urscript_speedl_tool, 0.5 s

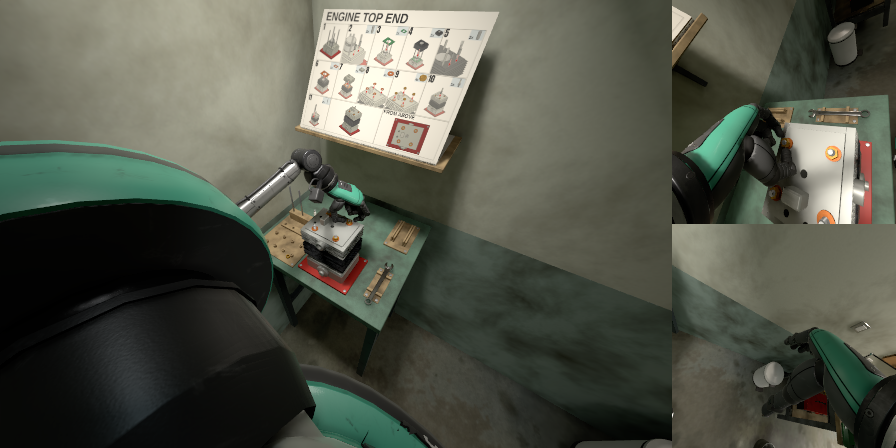R 577 148 -108, 0 100 0, 68 0 73, 96, tips 15 -12 123, 21 106 124, 4 106 125, -13 107 122, -28 104 102. L 35 455 457, -1 100 0, -100 0 -9, 10, tips 18 -29 106, 18 -65 108, 6 -44 73, -10 -40 65, -22 -40 58. Base. Head 43 45. Camera 641, 0 71 70, 100 1 0

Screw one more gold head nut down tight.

speedl(in_tool([0.000, 0.000, 0.000, 0.00, 0.00, 0.00]), a=5) # right
rq_move(0) # right
set_thumb([0.000, 0.000, 0.000]) # right
set_index([0.000, 0.000, 0.000]) # right
set_middle([0.000, 0.000, 0.000]) # right
set_ring([0.000, 0.000, 0.000]) # right
set_little([0.000, 0.000, 0.000]) # right
speedl(in_tool([0.003, 0.006, 0.000, -0.02, -0.01, -2.01]), a=5) # left
rq_move(228) # left
set_thumb([0.000, 0.000, 0.000]) # left
set_index([0.000, 0.000, 0.000]) # left
set_middle([0.000, 0.000, 0.000]) # left
set_ring([0.000, 0.000, 0.000]) # left
set_little([0.001, 0.002, 0.003]) # left
set_base([0.000, 0.000, 0.000])
set_head([0.00, 0.00])
